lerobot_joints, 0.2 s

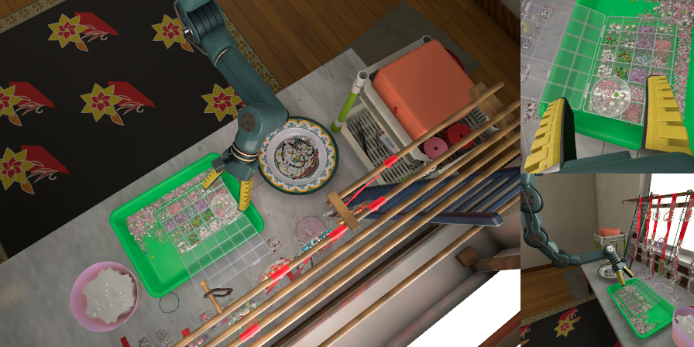R joints -3 -5 22 74 -40 -76 72, 426 -171 87, 29 -61 -74, -90 -43 0, 82. Torso joints 10. Base. Camera 652 -228 1048, -23 17 -96, 54 84 2
{"j1.pos": -2.6, "j2.pos": -4.9, "j3.pos": 21.7, "j4.pos": 74.0, "j5.pos": -39.6, "j6.pos": -75.6, "j7.pos": 72.2, "grip.pos": 89, "t1.pos": 9.6, "forward.pos": 0.0, "left.pos": 0.0, "turn_left.pos": 0.0}

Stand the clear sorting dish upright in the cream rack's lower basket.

{"j1.pos": -2.6, "j2.pos": -4.8, "j3.pos": 21.6, "j4.pos": 73.9, "j5.pos": -39.8, "j6.pos": -75.4, "j7.pos": 72.3, "grip.pos": 89, "t1.pos": 9.6, "forward.pos": 0.0, "left.pos": -0.2, "turn_left.pos": 0.0}
